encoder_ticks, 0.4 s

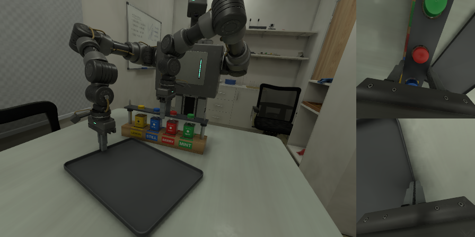R joints 99 19 -122 89 -61 9 -2, 562 -192 23, 0 0 -100, -32 -95 0, 3. L joints 115 -6 -108 119 -61 11 124, 362 -16 135, 1 -1 -100, 100 0 1, 55. Torso joints 639. Base. Camera 1042 237 370, -91 -25 -33, -30 95 9
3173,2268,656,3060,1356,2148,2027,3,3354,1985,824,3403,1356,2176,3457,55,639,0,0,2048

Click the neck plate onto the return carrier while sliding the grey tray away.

3160,2280,687,3075,1330,2129,2267,0,3354,1983,824,3406,1355,2170,3462,45,640,0,0,2048
